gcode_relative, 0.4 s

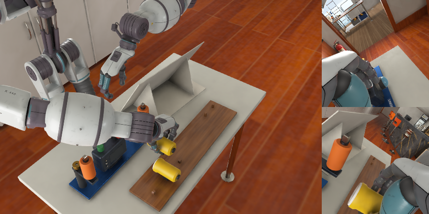R 685 -131 185, 1 9 -100, 0 100 9, 47, tips 21 24 153, 33 92 154, 9 92 154. L 408 -70 262, 0 0 -100, -4 100 0, 61, tips 22 -17 153, 34 -99 155, 9 -99 154. Base. Camera 1124 -718 1080, -43 57 -70, 80 60 0

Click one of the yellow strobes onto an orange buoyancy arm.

T1 G91 G1 X-38.6 Y-72.4 Z49.1 A0.0 B0.1 C-0.6 S32.7
T2 G91 G1 X0.0 Y0.0 Z0.0 A0.0 B0.0 C0.0 S61.5
